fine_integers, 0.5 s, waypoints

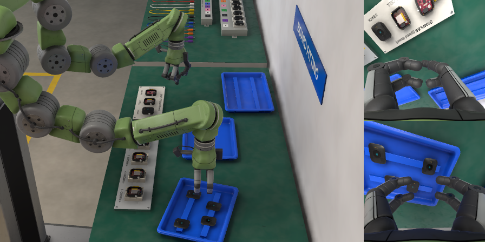R 612 -150 863, -1 0 -100, -9 100 1, 42, tips 18 -29 131, 18 29 130, -18 29 131, -18 -30 131. L 463 413 900, 0 0 -100, 41 91 0, 0, tips 0 0 147, 18 -11 108, -18 -11 108, -18 12 108. Base. Camera 687 -1335 1883, -10 83 -55, 99 11 0
61206,-15036,86257,1462,-31257,-70,4206,1842,-2935,13065,1842,2871,13050,-1842,2926,13094,-1842,-2951,13064,46341,41287,89962,6585,30702,29,0,25,-44,14699,1842,-1142,10820,-1842,-1119,10820,-1842,1154,10814,0,0,0

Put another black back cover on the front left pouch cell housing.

63278,-18133,83990,-3205,-31314,-55,4168,1842,-2925,13064,1842,2849,13031,-1842,2900,13085,-1842,-2924,13055,46338,41291,89952,6587,30707,28,0,29,-46,14703,1842,-1146,10844,-1842,-1110,10785,-1842,1164,10807,18,-10,0
